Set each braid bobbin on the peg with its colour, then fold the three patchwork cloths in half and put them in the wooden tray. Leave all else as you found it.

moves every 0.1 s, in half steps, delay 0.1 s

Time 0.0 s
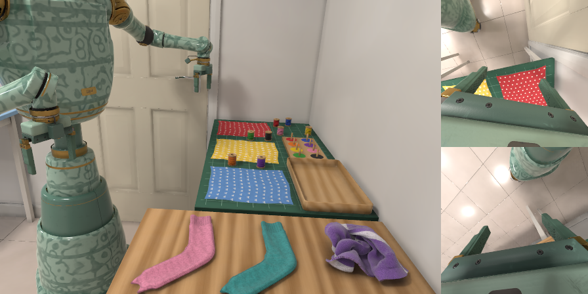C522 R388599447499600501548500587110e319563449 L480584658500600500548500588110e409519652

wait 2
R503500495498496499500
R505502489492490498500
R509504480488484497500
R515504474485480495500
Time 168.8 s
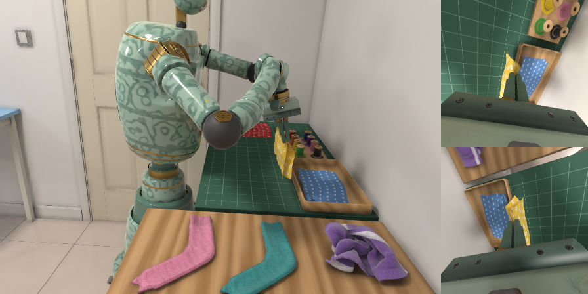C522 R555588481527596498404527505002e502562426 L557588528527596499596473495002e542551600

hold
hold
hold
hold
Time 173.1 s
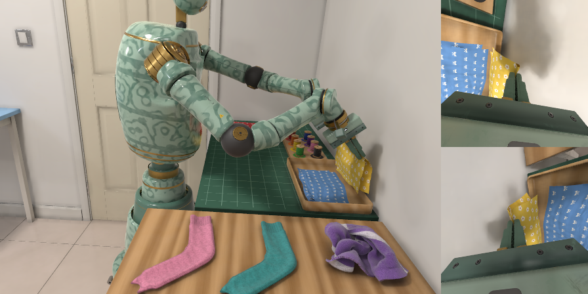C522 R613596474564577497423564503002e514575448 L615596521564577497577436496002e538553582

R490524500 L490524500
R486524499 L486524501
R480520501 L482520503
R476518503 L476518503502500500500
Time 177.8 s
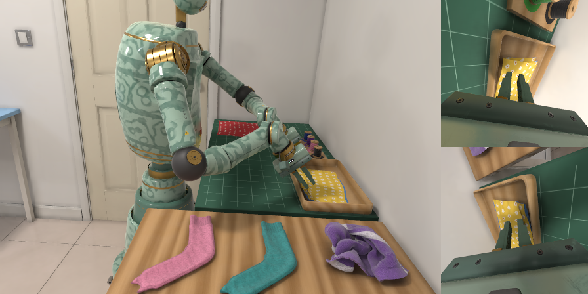C522 R577622475564577497423564504014e482588436 L580622522564577497577436496014e530576595

R480472501 L482472501
R478466501 L478466501
R476462501 L474460501
R474458503 L474458501
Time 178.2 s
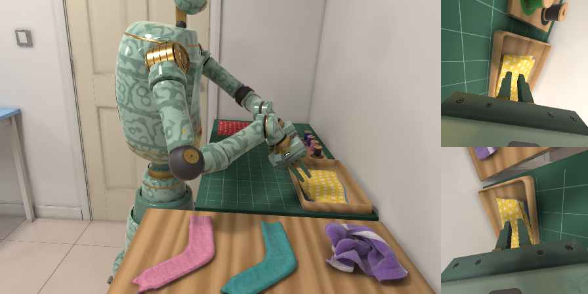C522 R572616475564577497423564504014e481587434 L576616523564577497577436496014e530577596

R476458503 L478460503
R482466501 L482466501e504496500
R488476501 L486476501
R494486500 L494486500
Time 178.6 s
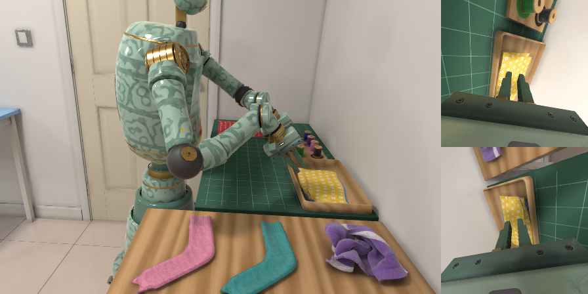C522 R568608476564577497423564504014e480585431 L572608523564577497577436496014e530577596

L498494500
hold
hold
L495500512
L491502524502498504500
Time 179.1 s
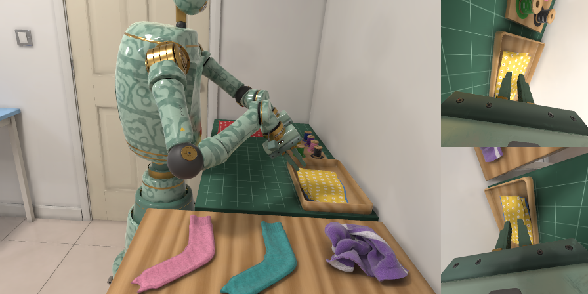C522 R568607476564577497423564504014e480584431 L571607523564577497577436496014e531576596

L484504541504498508500
L477506557505498512540
L470506573507496514540
L468506584509496516540
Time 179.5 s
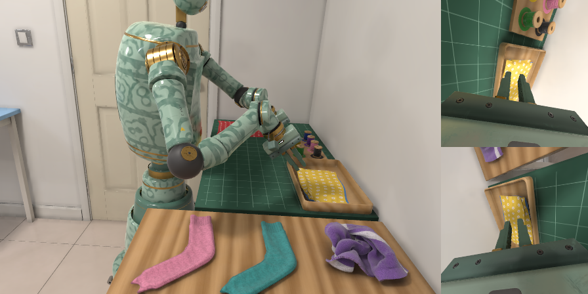C522 R568607476564577497423564504014e480584431 L568608531560580499580440495032e529579602

L468508588509496518521e489510564
L465510590509496520500
L465508590509496520500
L463508590509496518500e506470576
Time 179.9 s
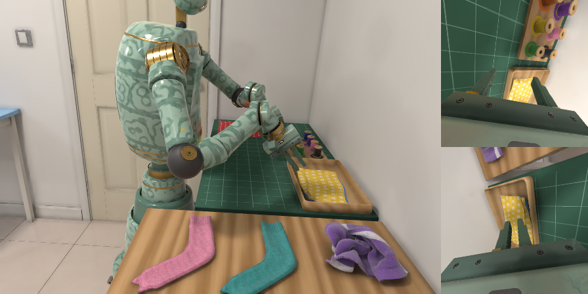C522 R568607476564577497423564504014e480584431 L562609549549587505587451494075e527582615

L463508592511496519500e518446583
L465508590511496521500e512444581
L465508592511494521500
L463506590509494520500
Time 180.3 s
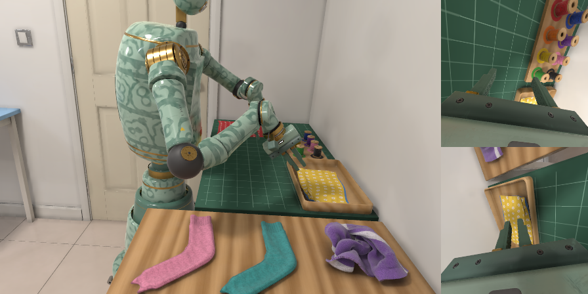C522 R568607476564577497423564504014e480584431 L554611567537592512593463494075e528574632

L463506592509496520500
L465506590509496520500
L466510588509496520500
L467512590509496520500e457484564
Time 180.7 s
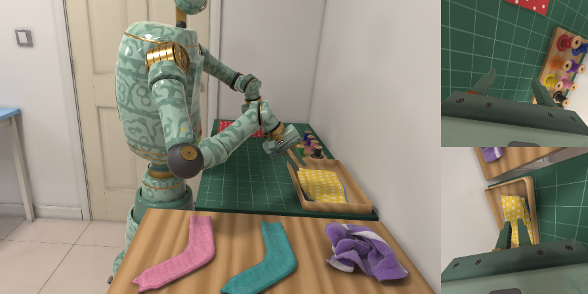C522 R568607476564577497423564504014e480584431 L547612586524595518597477495075e523568647

L474516589509498516500e447492561
L478522589507498512500
L482526587506498508500
R498500500 L482528585506500508500
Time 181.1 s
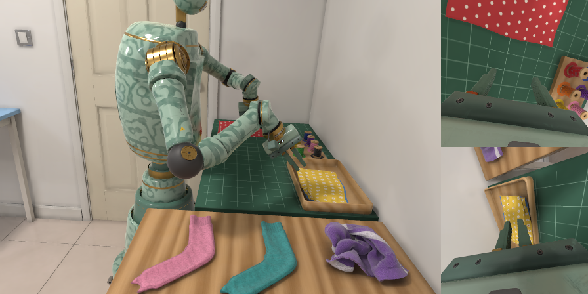C522 R568607476564577497423564504014e480584431 L541616605512596524599488495075e512566660

L484528587507500510500
L484528583505500510500e444486539
L486526577506500508500e448488533
L487522563504500506500
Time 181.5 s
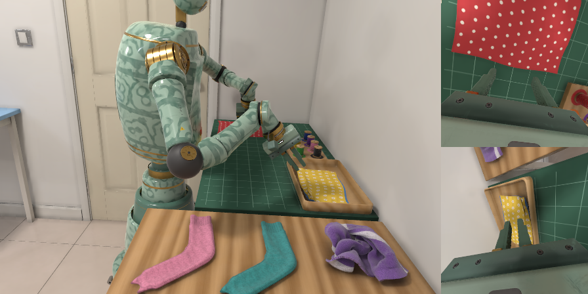C522 R568607476564577497423564504014e480584431 L538622623505596528600496495075e500562670

L492514548504498504500
L494510532
L497504516502500502500
hold
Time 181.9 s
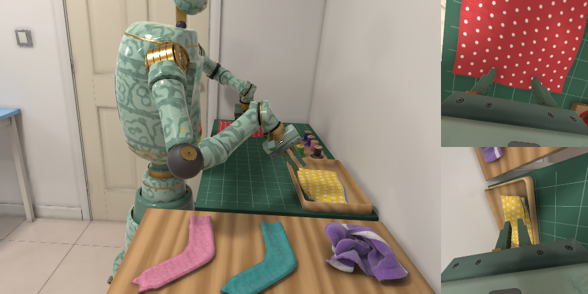C522 R568607476564577497423564504014e480584431 L536626633502595530600499496075e493560675

hold
hold
hold
L502522498
L504542496
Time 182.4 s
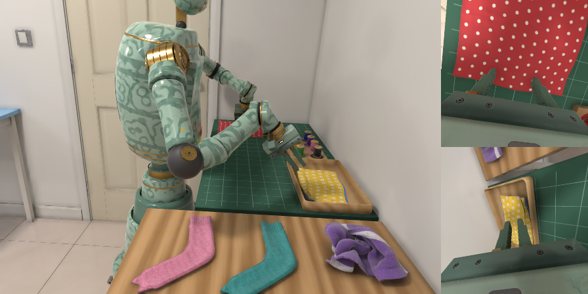C522 R568607476564577497423564504014e480584431 L536626634501595530600500496075e493559675

L504534496
hold
hold
hold
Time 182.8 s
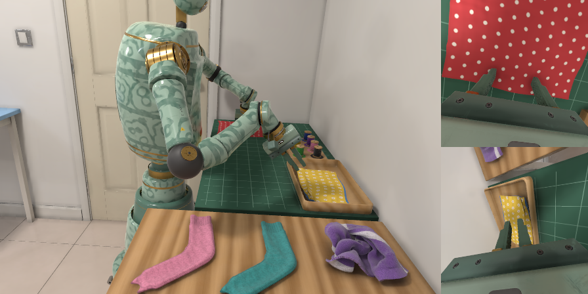C522 R568607476564577497423564504014e480584431 L537632633501595531600500496075e493563673

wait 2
L498502502
hold
L500502502
L500502500
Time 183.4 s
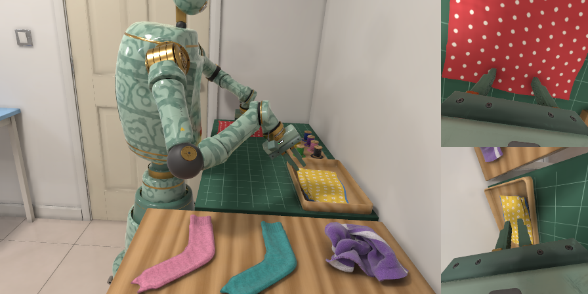C522 R568607476564577497423564504014e480584431 L537632634501595531600500496075e493563673

L500504500
hold
L500502502
L500502502
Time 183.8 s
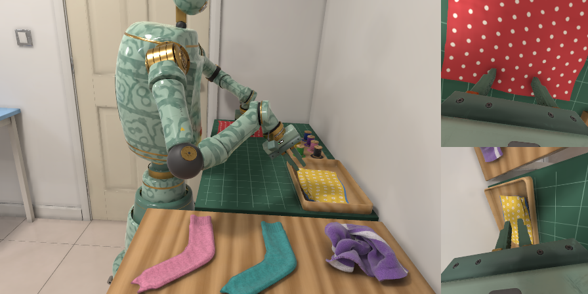C522 R568607476564577497423564504014e480584431 L537633634501595530600500496075e493563673

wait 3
L500502498
L498502496
L499502488
L499502480
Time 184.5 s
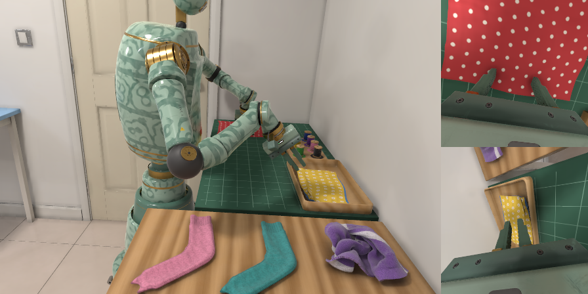C522 R568607476564577497423564504014e480584431 L537633634501595531600500496075e493563673

L497502472
L496502466
L496502462
L498502460
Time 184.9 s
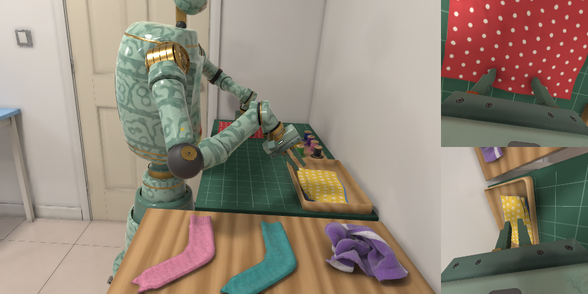C522 R568607476564577497423564504014e480584431 L536633628501595531600500495075e496566671

L498502458
L496502458
L496502458
L496502456
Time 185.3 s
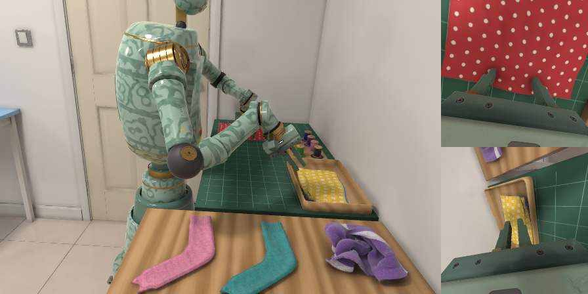C522 R568607476564577497423564504014e480584431 L536633620501595531600500495075e500570666

L496502456
L496502458
L498502458
L498502458
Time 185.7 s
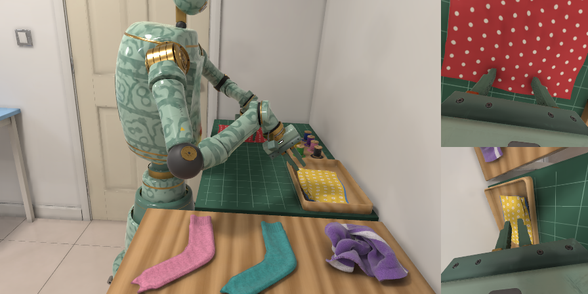C522 R568607476564577497423564504014e480584431 L535633612501595531600500495075e505573661

L496502458
L496502458
L496502456
L496502456
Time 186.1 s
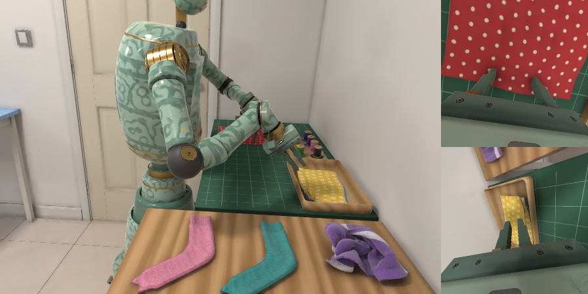C522 R567607476564577497423564504014e480584431 L535633603501595531600500495075e509576655

L496502458
L496502458
L496502458
L498502458
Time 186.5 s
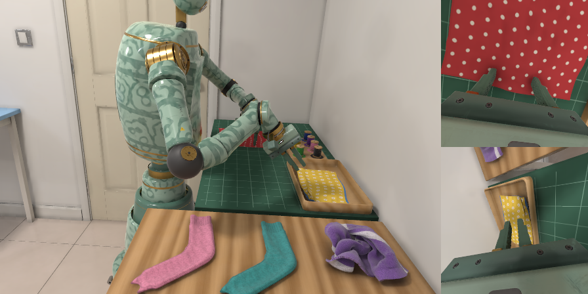C522 R567607476564577497423564504014e480584431 L535633595501595531600500495075e515577649

L498502458
L496502458
L496502458
L496502458
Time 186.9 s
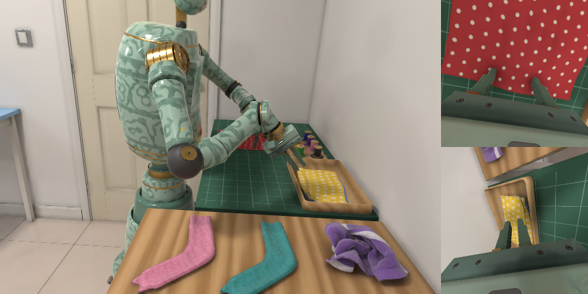C522 R568607476564577497423564504014e480584431 L534633587501595531600500495075e519578642

L496502456
L496502458
L496502458
L496502458
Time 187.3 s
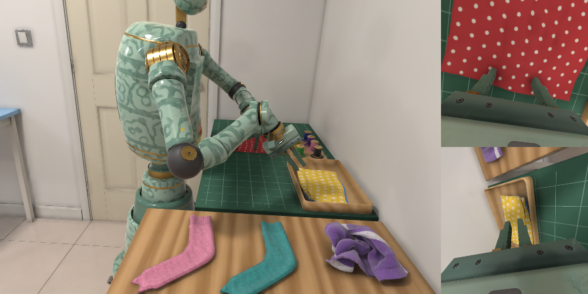C522 R568607476564577497423564504014e480584431 L534633578501595531600500495075e524578634

L496502458
L498502458
L498502460
L496502460
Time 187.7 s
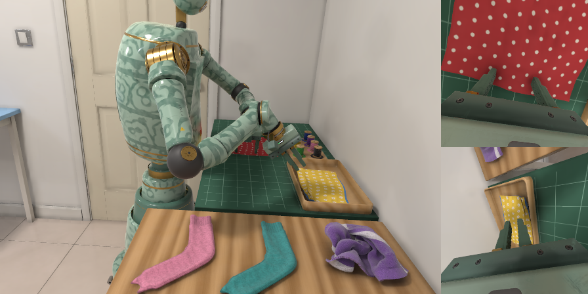C522 R568607476564577497423564504014e480584431 L534633570501595531600500495075e527578626

L496502462
L497502470
L497502476
L499502484
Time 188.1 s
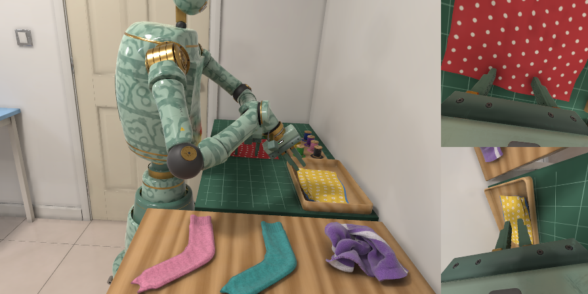C522 R568607476564577497423564504014e480584431 L533633563501595531600500495075e529578619

L499502490
L498502494
hold
hold
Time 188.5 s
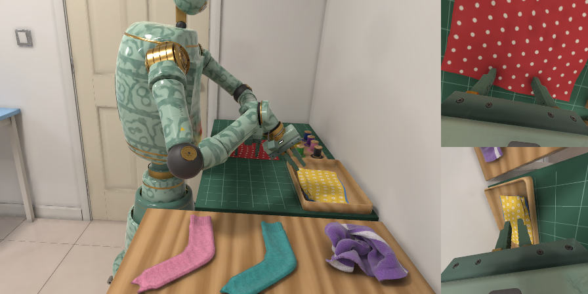C522 R568607476564577497423564504014e480584431 L533633562501595531600500495075e529578617

R496500510500500502500 L498494498
R489500521500500506500 L498486498
R482502539500500510500 L500472500
R473506553501500514500 L500462502
R467506568501502518500 L500460510e528452509
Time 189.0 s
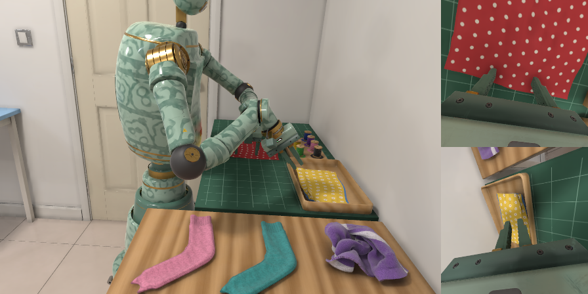C522 R565607480561579497421561504014e483586434 L533630561501595531600500495075e531575617

R462506578501502522536 L501462518498502500475
R460506582501502524500 L502472532494502500500
R460508582503502524500 L504484544492502502500
R460508582503502524500 L504494550490502501500
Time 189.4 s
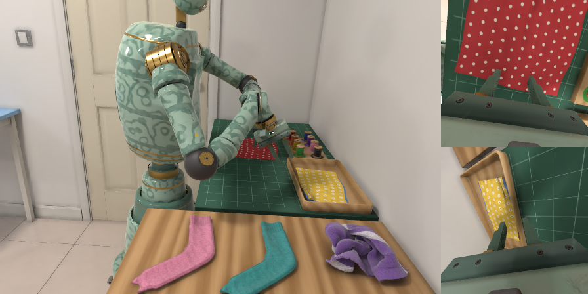C522 R558609495549587497413549505049e491592446 L533623565502596529600500494050e535568622

R462506582501500522500e556492547 L505498554490502501500
R462504582501500522500e577460520 L505500556490502501500
R458504582501502524500e592438511 L505500556490502500500
R458506580501502524500e589434518 L505500556490502500500
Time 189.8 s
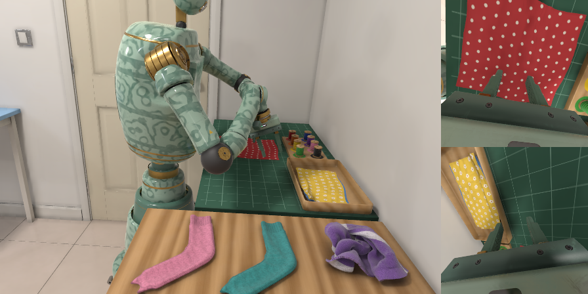C522 R550610513534594498406534506050e503591456 L534622576501598521600500493050e528569637

R458506580503502524500e579438532 L505500556490502501500
R460510582503502524500e562454547 L505500556490502501500
R464514582503502522500e541480562 L505500556490502500500
R472520585503502518500e520502573 L505498556490502500500
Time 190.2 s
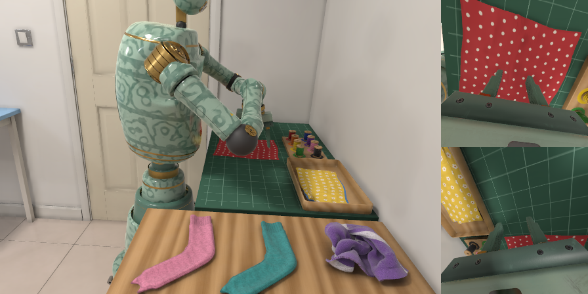C522 R541612530518598498402518508050e519579463 L536622588501599514600500491050e518570651

R478524583503504514500e506514574 L505498554490502501500
R478526583503504512500e498518576 L505498554490504502500
R478526581503502510500e492520576 L503500554490502501500
R482524573502502508500e489518570 L504500550492502500500
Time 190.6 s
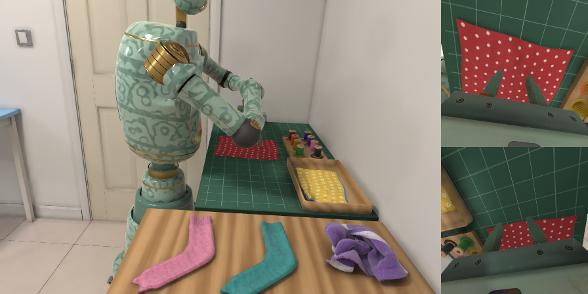C522 R536617547507600498401507510050e522580479 L537622600501600506599500489050e507567663

R485520561502502508500 L504500542494502500500
R490514546502502506500 L503498530496502500500
R493510530 L501498520496500500500
R497506514502500502500
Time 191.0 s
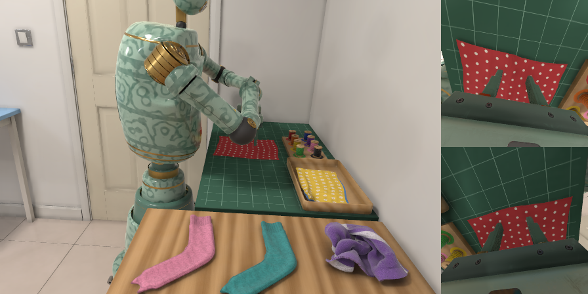C522 R533621561501600499401501511050e520583492 L538622609501600501599499488050e500563670

R498500504502500500500
R500498500 L500500498
hold
R500500500
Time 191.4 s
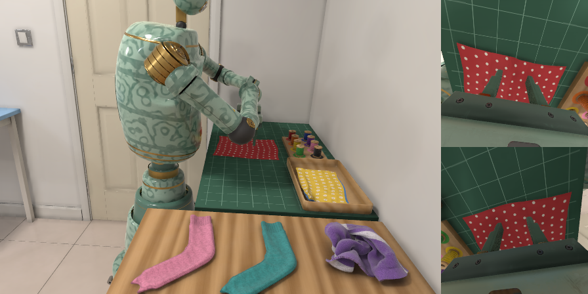C522 R533622562500600500401500512050e520583493 L538622610501600500599499488050e498562671

hold
R500504500500500500510 L500502500500500502510
R500510500 L500508500
R498518502 L500518500
R498528502 L500528500
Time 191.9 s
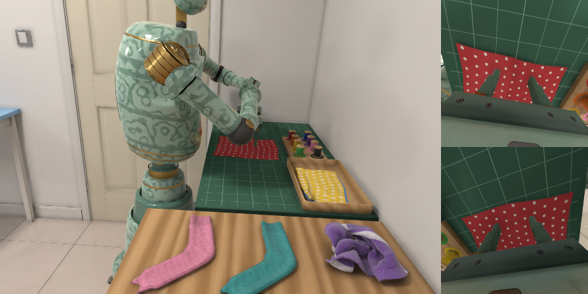C522 R533623563500600500401500512060e519584493 L538623610500600500599500488060e499563671

R498536502500498500500 L502534502500498500500
R500538502e474524505 L504534502
R500532502502498500500 L502530500
R498522502 L500522500
